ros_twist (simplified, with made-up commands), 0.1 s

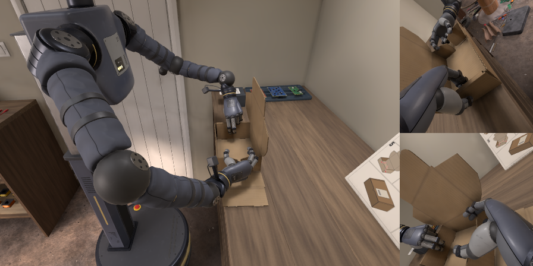R 506 -116 942, 6 100 -7, 100 -6 1, 63, tips 15 8 125, 24 85 126, 6 86 125, -10 41 66, -21 39 59. L 507 105 902, 14 0 -99, -1 100 0, 16, tips 15 -42 123, 23 -73 125, 6 -73 124, -10 -43 57, -22 -41 52. Base. Camera 398 -736 1439, -3 83 -55, 100 0 -5

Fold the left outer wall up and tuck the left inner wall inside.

right_twist: {linear: {x: 0.000, y: 0.000, z: 0.000}, angular: {x: 0.00, y: 0.00, z: 0.00}}
right_gripper: {position: 0.064}
right_thumb: {thumb_x: 0.000, thumb_y: 0.000, thumb_z: 0.000}
right_index: {index_x: 0.000, index_y: 0.000, index_z: 0.000}
right_middle: {middle_x: 0.000, middle_y: 0.000, middle_z: 0.000}
right_ring: {ring_x: 0.000, ring_y: 0.000, ring_z: 0.000}
right_little: {little_x: 0.000, little_y: 0.000, little_z: 0.000}
left_twist: {linear: {x: 0.000, y: 0.000, z: 0.000}, angular: {x: 0.00, y: 0.00, z: 0.00}}
left_gripper: {position: 0.002}
left_thumb: {thumb_x: 0.000, thumb_y: 0.000, thumb_z: 0.000}
left_index: {index_x: 0.000, index_y: 0.000, index_z: 0.000}
left_middle: {middle_x: 0.000, middle_y: 0.000, middle_z: 0.000}
left_ring: {ring_x: 0.000, ring_y: 0.000, ring_z: 0.000}
left_little: {little_x: 0.000, little_y: 0.000, little_z: 0.000}
cmd_vel: {linear: {x: 0.000, y: 0.000}, angular: {z: 0.00}}
